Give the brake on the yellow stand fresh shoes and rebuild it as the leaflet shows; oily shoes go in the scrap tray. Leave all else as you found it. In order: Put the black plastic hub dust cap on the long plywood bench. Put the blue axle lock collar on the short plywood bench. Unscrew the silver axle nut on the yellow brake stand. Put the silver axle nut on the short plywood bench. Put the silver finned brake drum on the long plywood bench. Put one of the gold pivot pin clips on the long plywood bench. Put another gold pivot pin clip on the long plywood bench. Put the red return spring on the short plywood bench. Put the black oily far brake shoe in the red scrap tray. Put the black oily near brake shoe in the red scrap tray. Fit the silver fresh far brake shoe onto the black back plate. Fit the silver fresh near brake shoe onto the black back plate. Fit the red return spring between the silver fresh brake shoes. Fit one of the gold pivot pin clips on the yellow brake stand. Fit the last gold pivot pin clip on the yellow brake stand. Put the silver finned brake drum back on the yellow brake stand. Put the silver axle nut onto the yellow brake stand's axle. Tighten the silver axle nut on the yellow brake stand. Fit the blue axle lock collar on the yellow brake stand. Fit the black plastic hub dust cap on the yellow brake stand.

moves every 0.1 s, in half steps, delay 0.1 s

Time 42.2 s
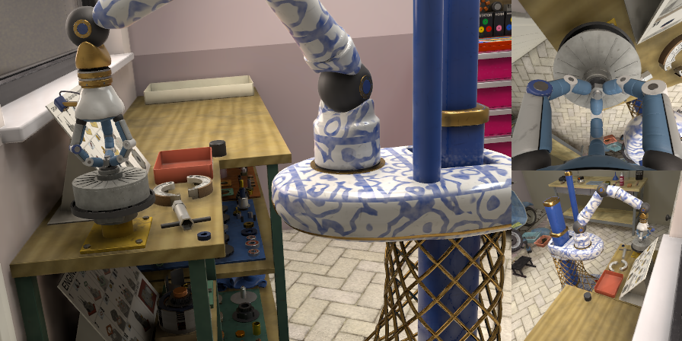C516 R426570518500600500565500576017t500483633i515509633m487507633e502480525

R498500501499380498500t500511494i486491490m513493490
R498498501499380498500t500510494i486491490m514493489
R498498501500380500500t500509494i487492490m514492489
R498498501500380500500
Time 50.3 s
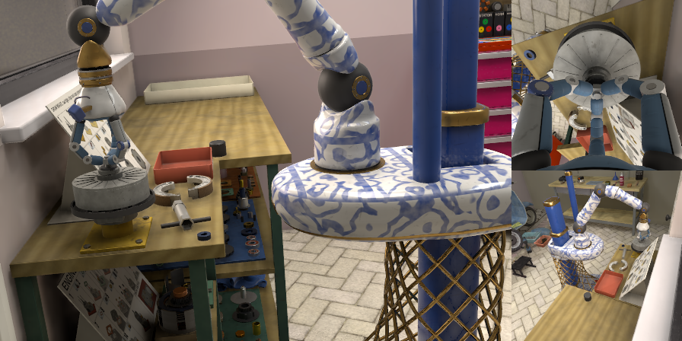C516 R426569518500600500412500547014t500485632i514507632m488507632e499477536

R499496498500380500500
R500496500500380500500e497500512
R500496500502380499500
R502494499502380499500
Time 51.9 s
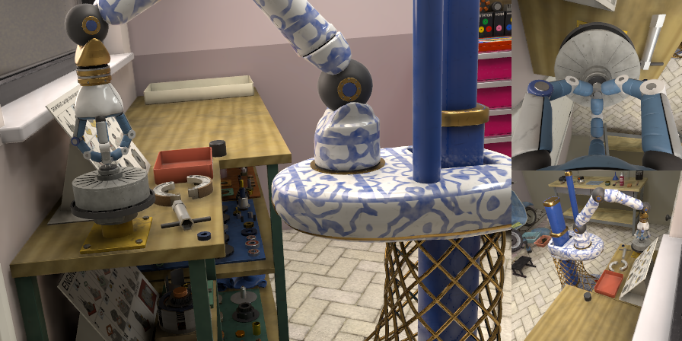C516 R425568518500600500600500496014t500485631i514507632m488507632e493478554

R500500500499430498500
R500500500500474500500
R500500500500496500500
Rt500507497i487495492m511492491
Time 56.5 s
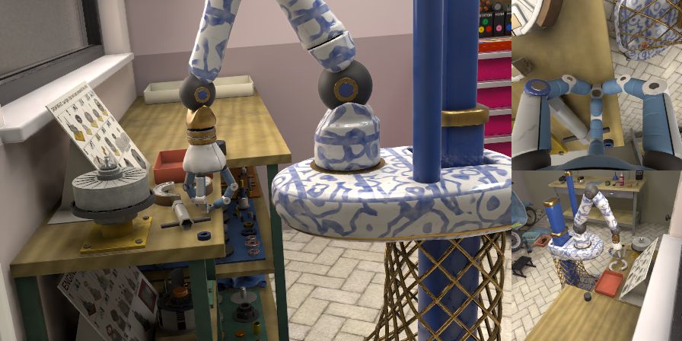C516 R468606547500600500577500436021t500481632i516509632m485508632e505471559

R500464500500502500500t500485505i515509506m485509506
R500454500500504500500t500485511i516509512m484510513
R497444500500510500500t500483514i513508512m487508512
R494436495500514500500t500482509i516509508m484510508
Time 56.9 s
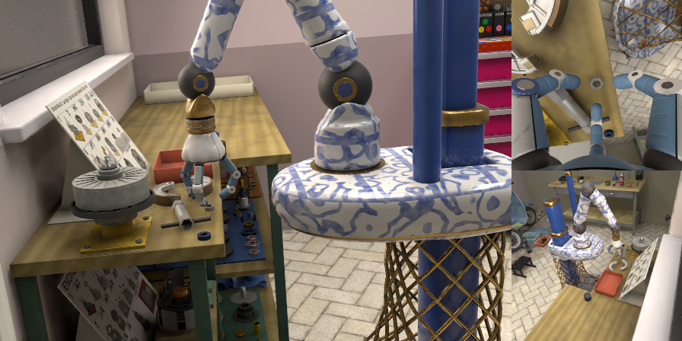C516 R467597547499600500575500434060t500463640i533519641m467519641e514467560

R489432491499518498500t500483504i516509504m484509504
R482430488499522498500t500483501i517510502m482510502
R477430485500524500500t500481500i517510500m483510500
R472434481502526499500t500483500i516509500m484509500
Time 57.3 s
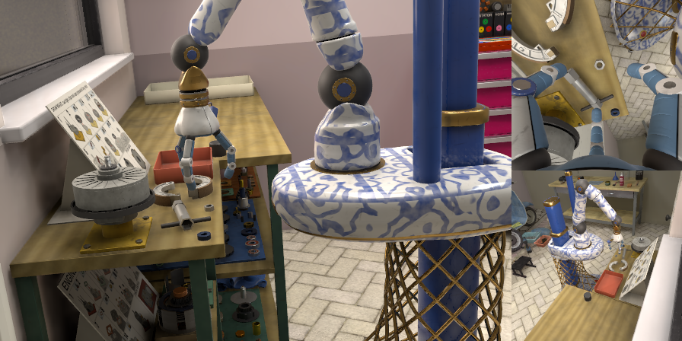C516 R464582545499600500565500424104t500440647i552530647m448530647e524464558

R466438477500528497500t500480499i516509499m484509499
R461442474499530498500t500488500
R456448470500530500500t500493500
R452454468500530500500t500498500
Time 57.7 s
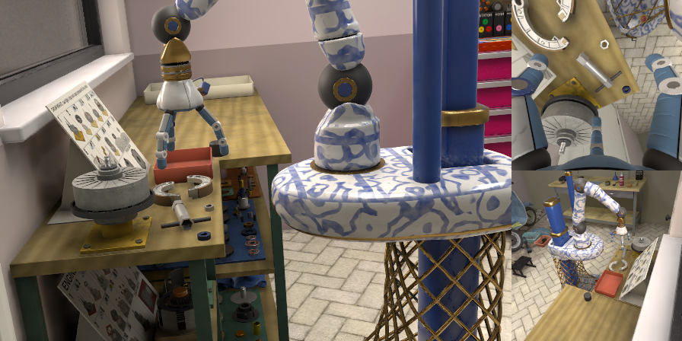C516 R457569540500600500547500412142t500419647i570541646m430540646e524464557

R447458464500530500500
R446464463500530500500
R445472461498528501500
R442478461498528501500
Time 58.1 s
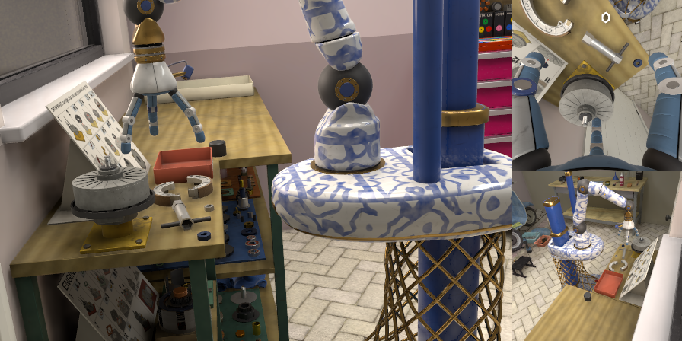C516 R446560532501600500526500403142t500418647i571541646m429541646e515467556

R441488459501526502500
R440498457501524502500
R442514461498524501500
R449532463498522501500
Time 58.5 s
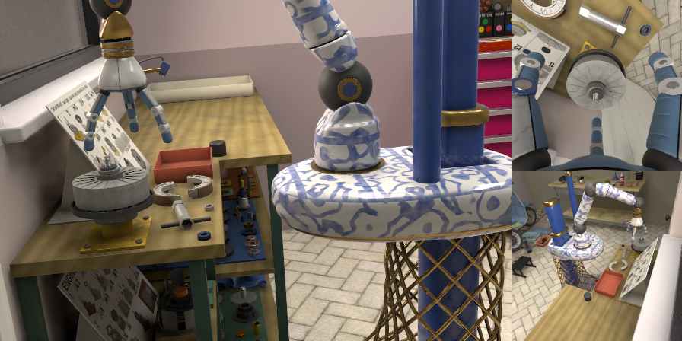C516 R433558523501600501507500400142t500418647i571541646m429541646e502473552

R461548474500518503500
R478558484500514503500
R493560493498510501500e479516485
R499554498
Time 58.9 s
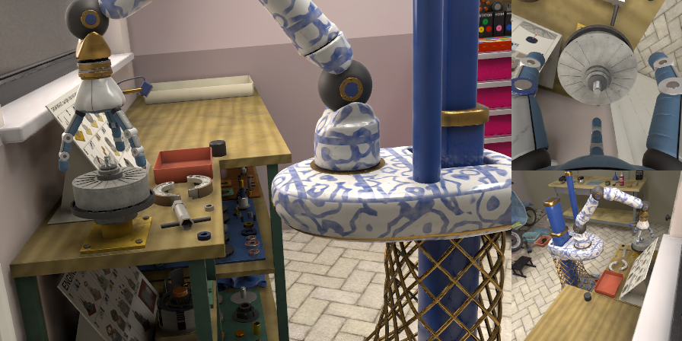C516 R426569518500600500494500400142t500418647i571541646m429541646e494478549

R500544500
R500532503
R501520502
hold
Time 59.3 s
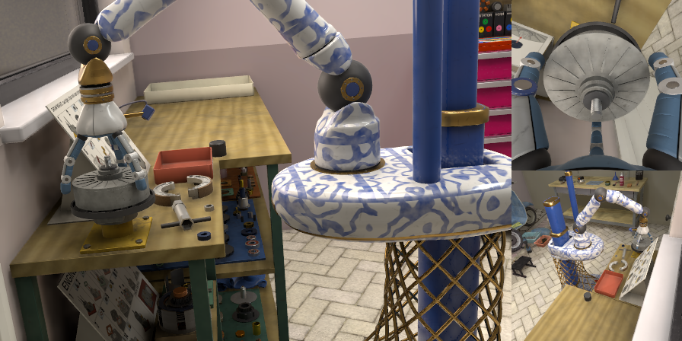C516 R425578518500600500493500400142t500418647i571541646m429541646e492480548

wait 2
R500500500t500505500i495497500m505497500
hold
Rt500505500i495497500m505497500
Rt500504500i495497500m505498500
Rt500505502i491495503m509495503
Rt500520504i472484504m528484504
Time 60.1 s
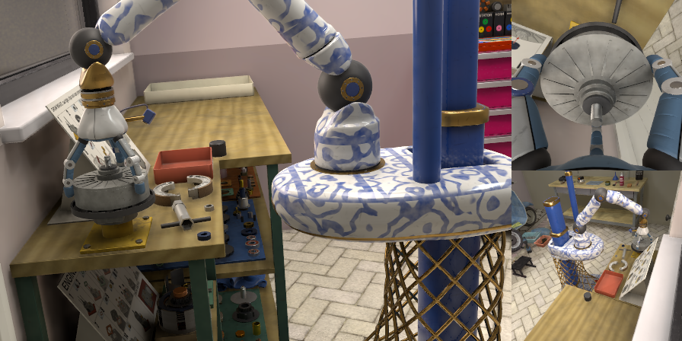C516 R425579518500600500493500400136t500423647i565538646m435538646e492480548

Rt500535504i454474500m546474500
Rt500540502i449470496m552470496
hold
Ri449470496
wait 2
R500484500
R500466500
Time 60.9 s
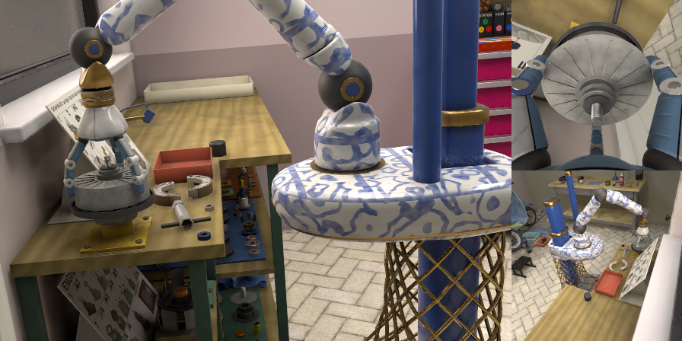C516 R426578518500600500493500400132t500426648i564537647m436537647e492480548

R500452500
R500438500
R500440500
R501448502
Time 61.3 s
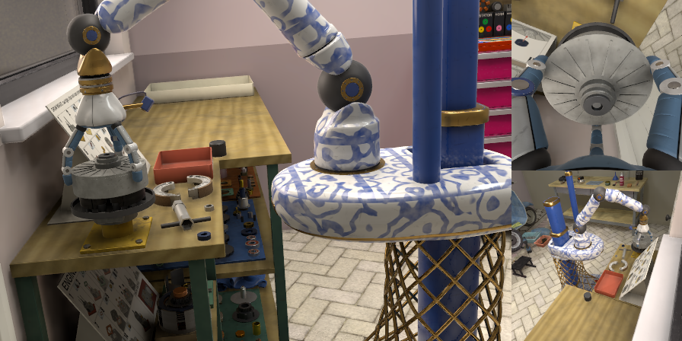C516 R425569518500600500493500400132t500426648i564538647m436537647e496477549

R501468502
hold
hold
hold
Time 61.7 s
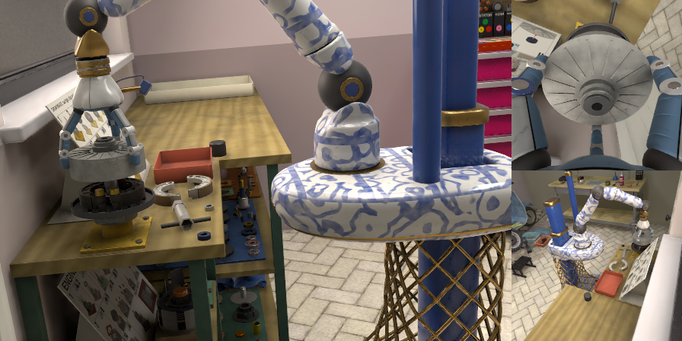C516 R425565518500600500493500400132t500426648i564538647m436537647e496477549

R502462499
R501432504
R503418532
R504426564
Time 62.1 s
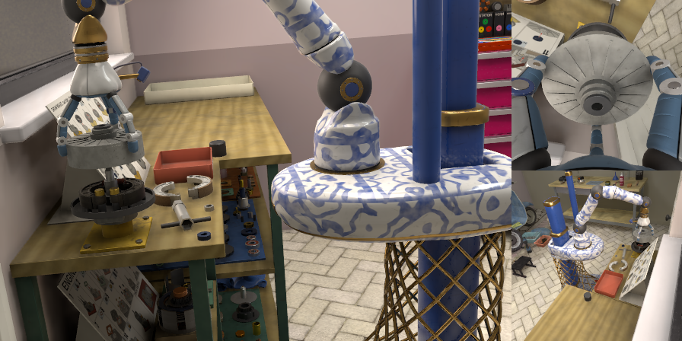C516 R425555520500600500493500400132t500426648i564538647m436537647e499474550

R507446591
R508470603
R507486609
R507492609t500537502i449468496m552471496
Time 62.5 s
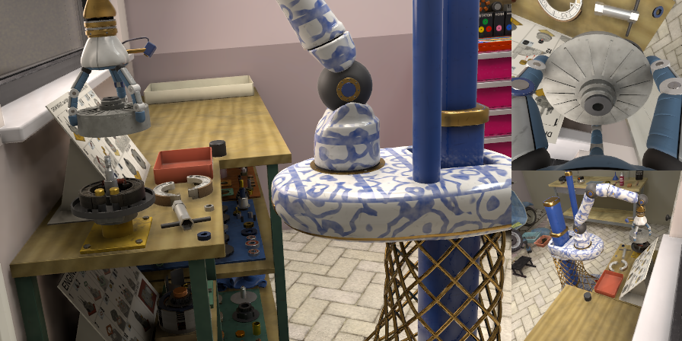C516 R427548541500600499493499400132t500426648i564538647m436537647e505471557

R508496613
R508500610
R509504607
R506504607
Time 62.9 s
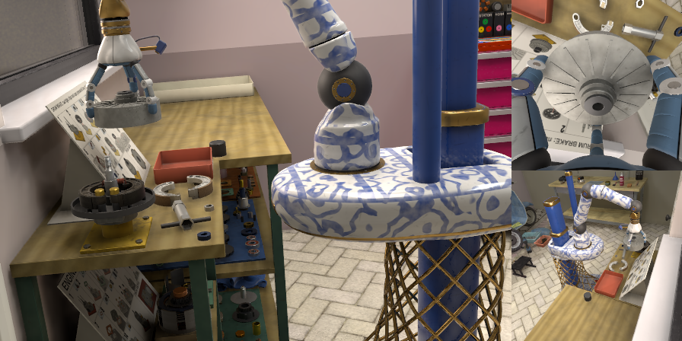C516 R428550565500600499493499400132t500426648i564537647m437537647e508470564

R507508609
R507510609
R507512609
R507512609
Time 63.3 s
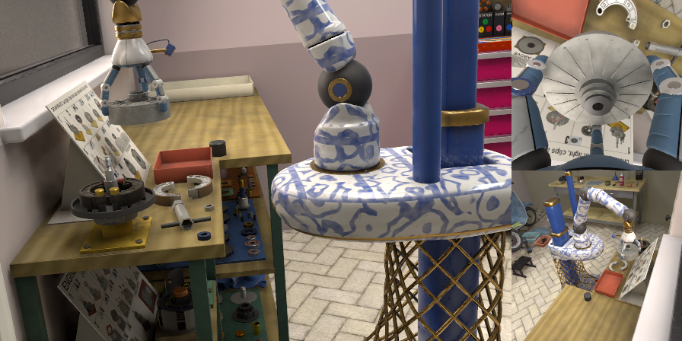C516 R429554589500600499493499400132t500426648i564537647m437537647e506472571

R507514609
R507516606
R507520606
R509522605
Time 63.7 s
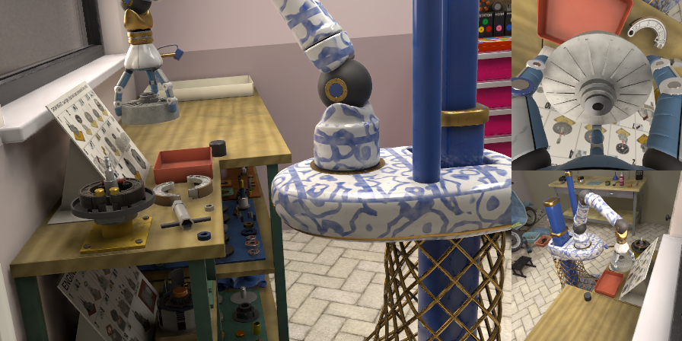C516 R430559612500600499493499400132t500426648i564537647m437537647e502476580

R507522601
R506524604
R506528604
R507530599
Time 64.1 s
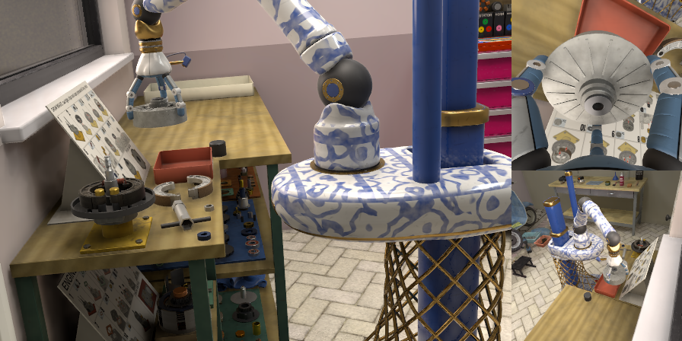C516 R432566635500600499493499400132t500426648i564537647m437537647e498484591

R506534597502500499500
R506538597
R505546595
R506552587
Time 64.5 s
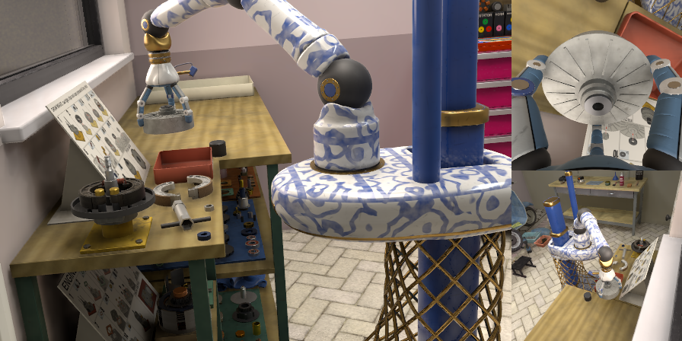C516 R433577656501600499493499400132t500426648i564537647m437537647e493497604

R504562574
R502570558
R501566532
R499548508
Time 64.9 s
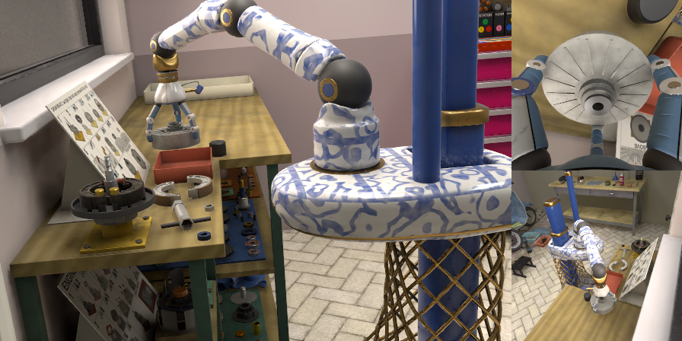C516 R434593669501600499493499400132t500426648i564537647m437537647e490512614

R500520497
hold
hold
hold
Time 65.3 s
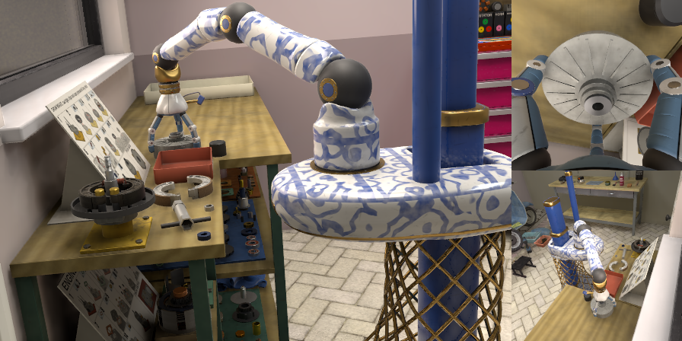C516 R434596669500600500493500400132t500426648i565537647m437537647e490513614

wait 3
R500488497
hold
Ri447470496m551471496
hold
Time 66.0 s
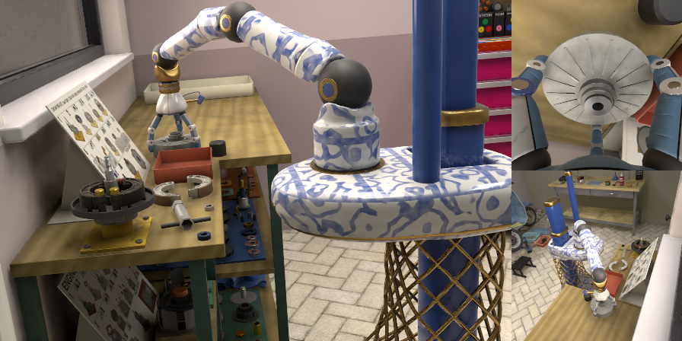C516 R434596669500600500493500400132t500426648i564538647m437537647e490512614

hold
R500494500
R500498500
R502502499
R502504499
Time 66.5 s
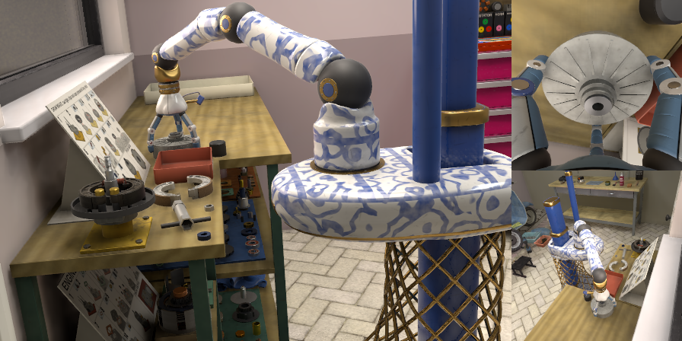C516 R434597669500600500493500400132t500426648i564538647m436537647e490513614

R502502499
R502492499
Rt501537502i448468496m552472496
hold
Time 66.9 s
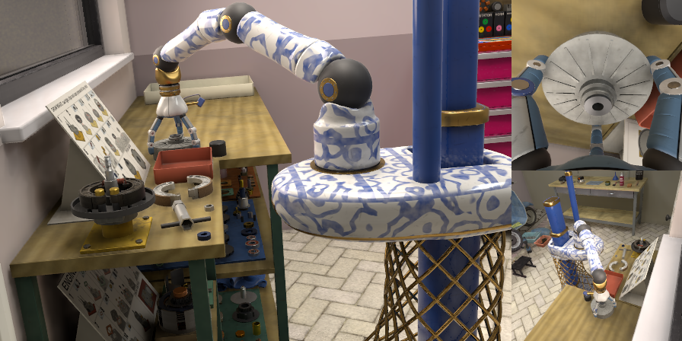C516 R434598669500600500493500400132t500426648i564538647m436537647e490513614

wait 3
R500494497t501531503i455473499m544476499
R500504497t500513502i481489503m519490503
Rt500499500i501500500m499500500
Rt500499500i501501500m499501500
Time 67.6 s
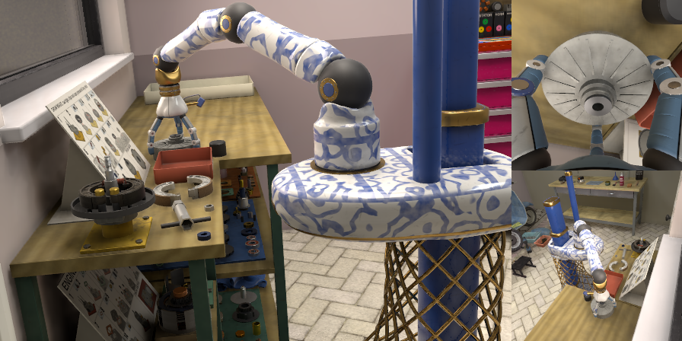C516 R434598669500600500493500400136t500424647i566538646m435538647e490513614

Rt500499500i501501500m499501500
R502500499t500499501i501501501m499501501
R502494499t500497501i503502501m497502501
R500486500t500495500i504502500m496502500
R500474500
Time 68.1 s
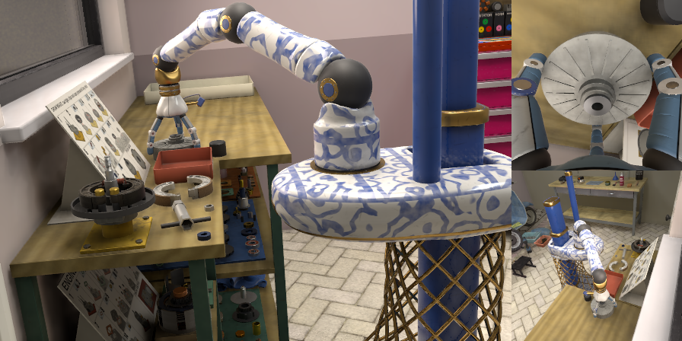C516 R434597669500600500493500400142t500419648i570541647m431540647e490513614

R500464500t500498499
R500458500
R500460500t500501500
R500474500
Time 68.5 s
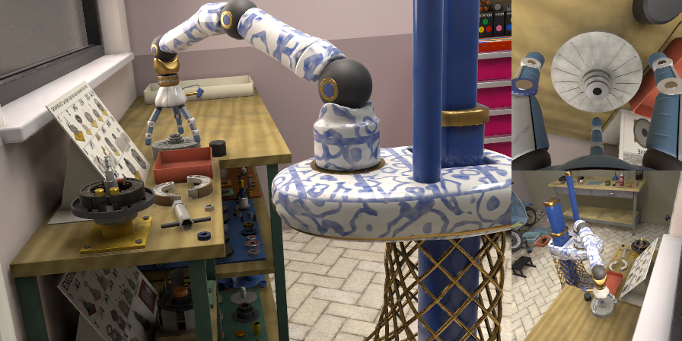C516 R434589669500600500493500400142t500417647i571541647m430541647e491510613

hold
hold
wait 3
R500502500
hold
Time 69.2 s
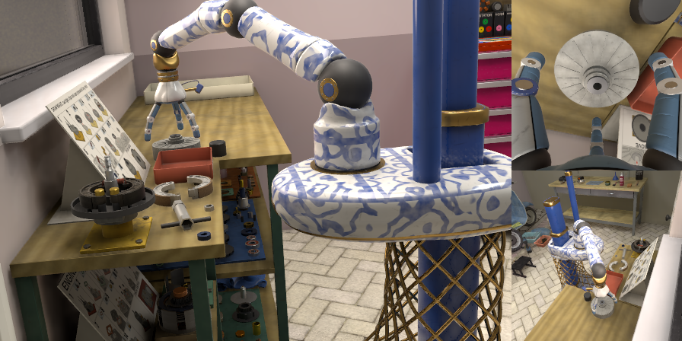C516 R434588669500600500493500400142t500418647i571541647m430541647e491510613

hold
hold
R500476493500498500500t500506500i495497500m504497500
R500454480t500511500i490494500m509495500
R500448446500494500500t500511500i490494500m510494500
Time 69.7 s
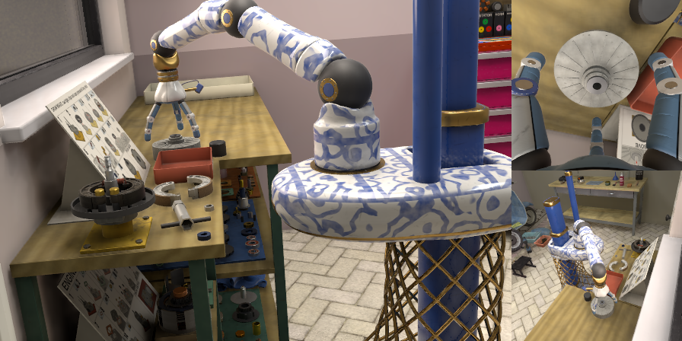C516 R434585668500600500494500400141t500422647i568539647m432539647e491507611

R498452412500488500500t500509499i491494499m509495499
R497456394500486500500t500507500i491494500m509495500
R498462388500484500500t500506500i490494500m509495500
R498468385499484498500t500505500i489494500m510494500
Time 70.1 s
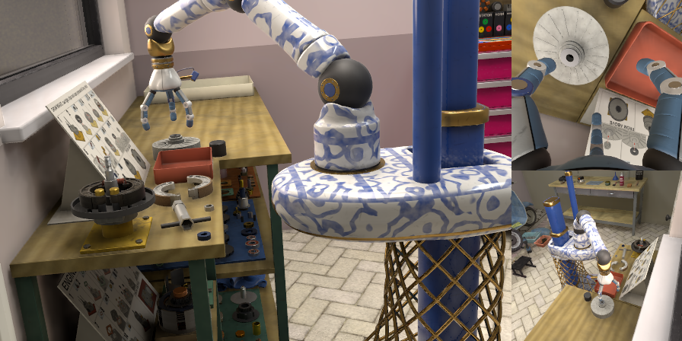C516 R433575649500600501502501400113t500434647i555532647m444532647e496489598

R497470384499482498500t500506500i490494500m510495500
R497472384497482500500t500507500i490494500m510494500
R497472384497480500500t500508500i490494498m510494500
R498474381499478498500t500509500i490494495m510494496
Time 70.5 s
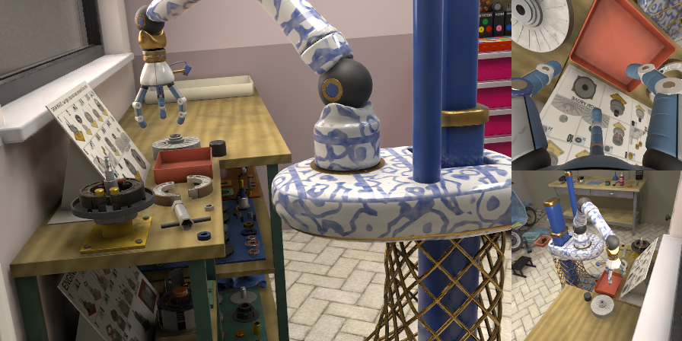C516 R433569624500600500516500401090t500441647i543525647m456525647e501478586

R496476382499478498500t500509500i490494491m510494492
R495476380497478500500t500509500i489494488m510494488
R496478382497480500500t500509498i490494491m510494490
R498480381500478500500t500511492i490495494m510495493
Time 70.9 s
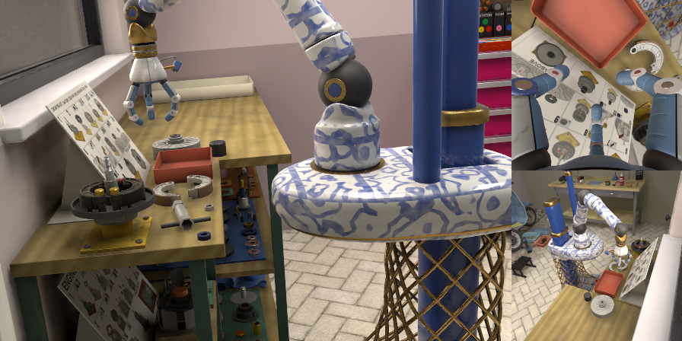C516 R432564598500600500532500405061t500452647i529517636m470517637e506473575

R496482382500478500500t500512489i491495498m509495497
R496484379499478498500t500512488i495497499
R496486382497478500500t500511493i496497500m505497500
R497488384497478500500t500508496i498499500m503498500
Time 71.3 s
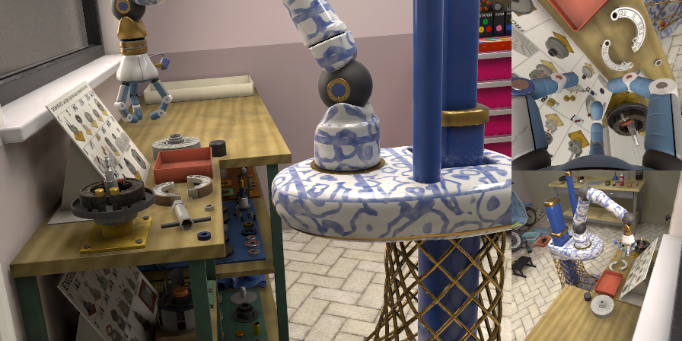C516 R431560572500600501547501412037t500468635i520512632m479512633e508470567

R498488381499480498500t500506499
R496492379500480500500t500505500
R495496378498480501500t500505500
R496500379498480501500t500503499i499499499m502499499
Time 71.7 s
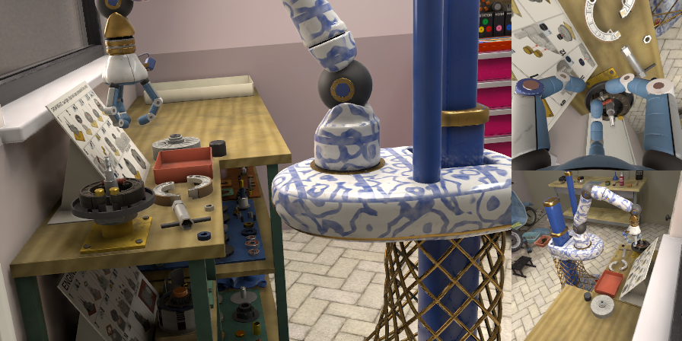C516 R431558546500600501560501420029t500476633i519511632m481511633e506471561

R498504381499482498500t500504498i496497497m505497497
R498512381499482498500t500500499i499499500m501499500
R497524386498484501500t500502499i497498499m503498498
R496542399498486501500t500500502i502501502m497502502
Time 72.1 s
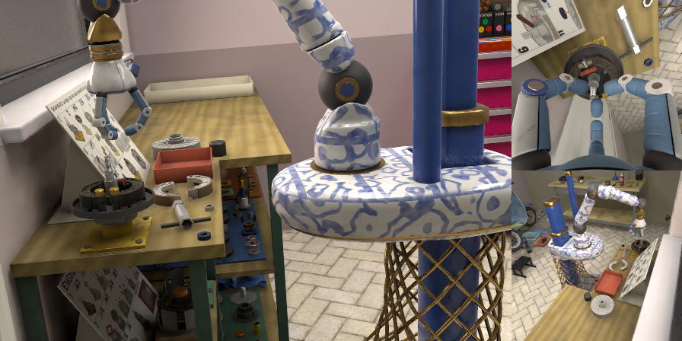C516 R430560520501600501570500429023t500479631i517509631m484509631e499475553

R498556422498490501500t500500501
R498558457498494501500
R501550484498496501500m499501500
R502528499
